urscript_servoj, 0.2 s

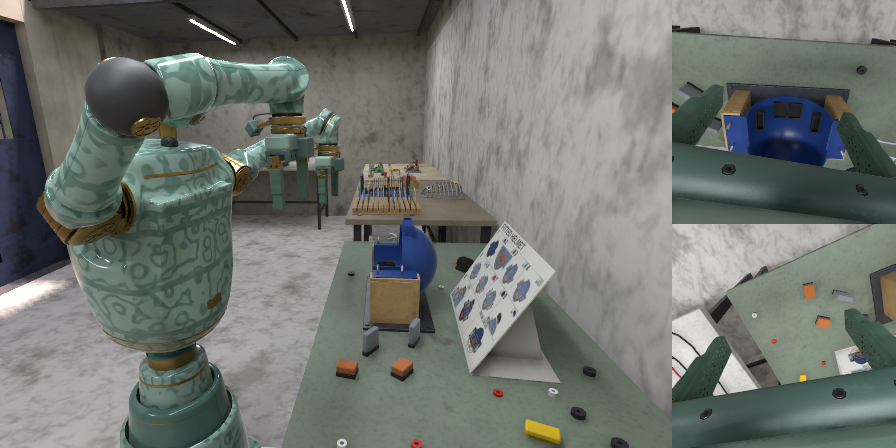R joints 136 24 -96 100 -93 114 -143, 407 -71 1190, 1 0 -100, 0 100 0, 110. L joints 162 72 -132 125 155 -118 88, 354 338 1115, 0 0 -100, 0 100 0, 110. Torso joints 306. Base. Camera 699 -748 1327, -28 93 -26, 96 28 -2
servoj([2.3713, 0.4198, -1.6759, 1.7477, -1.6249, 1.9964, -2.4877]) # right
rq_move(0) # right
servoj([2.8226, 1.2550, -2.3107, 2.1869, 2.6970, -2.0631, 1.5312]) # left
rq_move(0) # left
set_torso([0.306])
set_base([0.000, 0.000, 0.0000])

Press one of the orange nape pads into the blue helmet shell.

servoj([2.2936, 0.4081, -1.6928, 1.7962, -1.6791, 1.9004, -2.3987]) # right
servoj([2.8216, 1.2542, -2.3105, 2.1854, 2.6964, -2.0628, 1.5300]) # left
